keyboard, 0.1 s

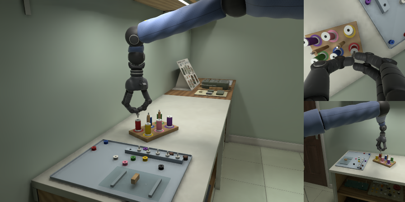R -75 334 1045, -2 100 -1, -90 -2 -43, 0, tips 0 -11 158, 15 9 160, -15 7 159. Base. Camera 450, 0 26 97, 100 1 0

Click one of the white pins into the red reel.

> f1
